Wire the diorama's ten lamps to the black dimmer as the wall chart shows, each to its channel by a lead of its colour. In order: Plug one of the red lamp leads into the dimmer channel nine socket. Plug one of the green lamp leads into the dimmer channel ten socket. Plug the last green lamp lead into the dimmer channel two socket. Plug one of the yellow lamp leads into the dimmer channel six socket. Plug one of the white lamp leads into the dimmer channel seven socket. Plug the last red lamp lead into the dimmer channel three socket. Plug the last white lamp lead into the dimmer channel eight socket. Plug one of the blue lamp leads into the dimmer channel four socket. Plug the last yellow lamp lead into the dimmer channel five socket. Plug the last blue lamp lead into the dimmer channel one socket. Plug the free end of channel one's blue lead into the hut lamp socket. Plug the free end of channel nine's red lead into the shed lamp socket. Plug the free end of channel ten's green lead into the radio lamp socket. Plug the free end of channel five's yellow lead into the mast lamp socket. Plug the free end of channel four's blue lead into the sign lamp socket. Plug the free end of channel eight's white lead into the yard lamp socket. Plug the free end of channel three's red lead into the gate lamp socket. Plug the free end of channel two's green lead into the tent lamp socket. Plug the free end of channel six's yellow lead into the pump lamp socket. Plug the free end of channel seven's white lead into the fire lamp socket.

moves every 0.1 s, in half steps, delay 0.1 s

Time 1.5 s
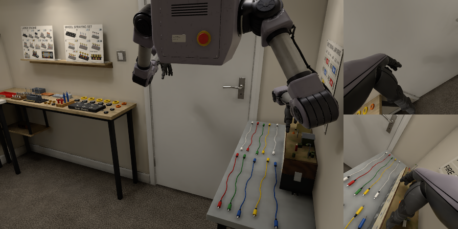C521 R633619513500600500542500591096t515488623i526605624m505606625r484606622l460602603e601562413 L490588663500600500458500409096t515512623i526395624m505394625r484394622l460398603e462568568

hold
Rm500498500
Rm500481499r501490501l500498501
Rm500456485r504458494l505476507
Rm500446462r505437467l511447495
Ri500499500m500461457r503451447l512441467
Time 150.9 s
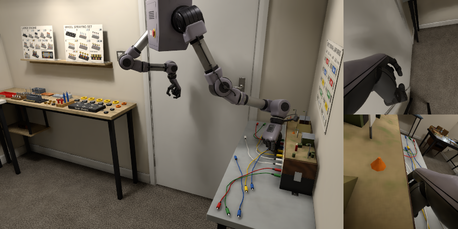C521 R626656519523597498423517439000t513540607i521554611m505545563r488542557l472540552e559578542 L497630674453587489416451476010t515471608i522436610m505456574r489460566l473462559e428560641

R498500501t503491502i501507499m500499508r500497507l500499504
R497496503t502489502i501510499m500500508r500498507l501498506
R488480505500498502500t501489502i501510500m500500506r500499506l500498505
R472464514500492500500t500495500i500505500m500500504
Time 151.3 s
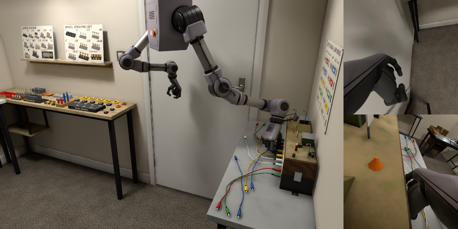C521 R625654520523597498423517438009t515529609i522563609m505544572r489540564l473538558e556580542 L497630674453587489416452476010t515471608i522436610m505456574r489460566l473462559e428560641

R442464525500476500500t500499499m500499502
R421472534500460498500
R431486530501448496500
R456498518501444494500
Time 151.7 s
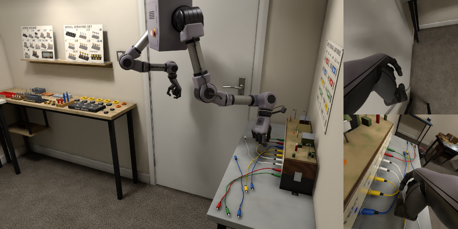C521 R613648525524597504438518423011t515528608i522564609m505543574r489540566l473537559e540585540 L497630674453587489416451476010t515471608i522436610m505456574r489460566l473462559e428560641

R475504508500442492500
R480506505500440492500
R484508504502440490500
R488508505502440490500
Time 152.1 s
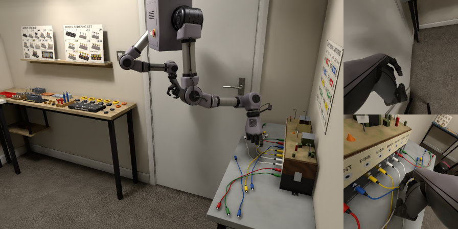C521 R608649528525595517483521404010t515528608i522564609m505543574r489540566l473537559e519586537 L497630674453587489416451476010t515471608i522436610m505456574r489460566l473462559e428560641

R486508505500440490500
R486508505500440490500
R487508503500440490500
R487508503502442490500
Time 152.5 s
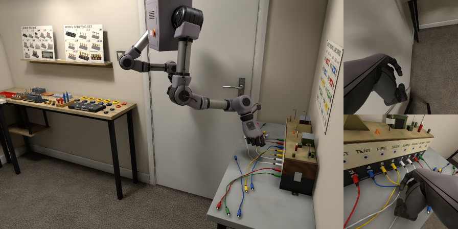C521 R605651529521594527528521406010t515528608i522564609m505543574r489540566l473537559e507584530 L497630674453587489416451476010t515471608i522436610m505456574r489460566l473462559e428560641

R489508503502440490500
R486508505502440490500
R488508505502440490500
R489508503502442490500
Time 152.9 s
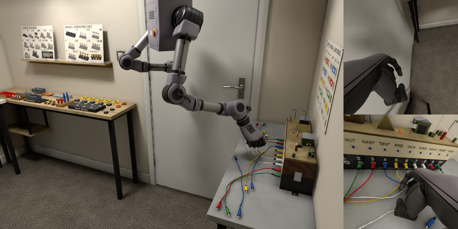C521 R602652530514592535563519425010t515528608i522564609m505543574r489540566l473537559e502580523 L497630674453587489416451476010t515471608i522436610m505456574r489460566l473462559e428560641

R489508503502442490500
R489508503502440490500
R491508504502444492500
R491506504502446492500
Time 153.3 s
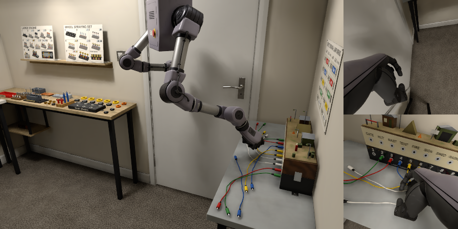C521 R600654532504591540590514459010t515528608i522564609m505543574r489540566l473537559e500576513 L497630674453587489416451476010t515471608i522436610m505456574r489460566l473462559e428560641

R493504504501456494500
R495504503501468496500
R498502501500484498500
hold
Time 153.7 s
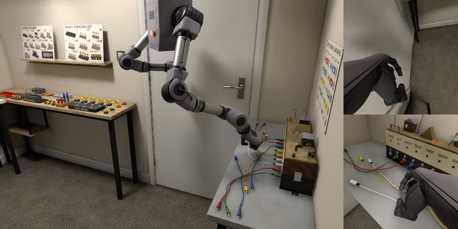C521 R598655533496591541599510487010t515528608i522564609m505543574r489540566l473537559e503573507 L497630674453587489416452476010t515471608i522436610m505456574r489460566l473462559e428560641

hold
hold
B500500499
B500500490
B500500473
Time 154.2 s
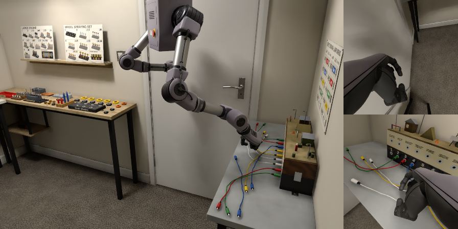C521 R597655531496591541598510486010t515528608i522564609m505543574r489540566l473537559e502573506 L498630674453587490416452477010t515471608i522436610m505456574r489460566l473462559e428560642

B500500455
B500500444
B500500439
B500500440
